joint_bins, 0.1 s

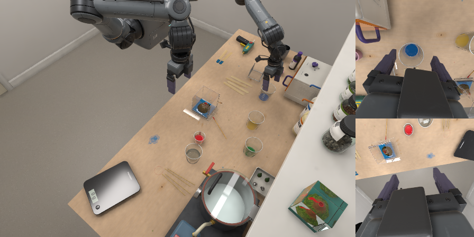R joints -18 143 36 105 -80 49 136, 430 -317 377, 0 0 -100, 0 -100 0, 94. L joints 106 13 -125 58 -58 21 129, 700 164 129, 25 -5 -97, -21 -98 0, 94. Torso joints 482. Base. Camera 786 -815 1032, -33 45 -83, 80 60 1

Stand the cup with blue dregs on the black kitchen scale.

128 128 128 128 128 128 128 255 126 130 128 130 130 125 128 255 128 128 128 128
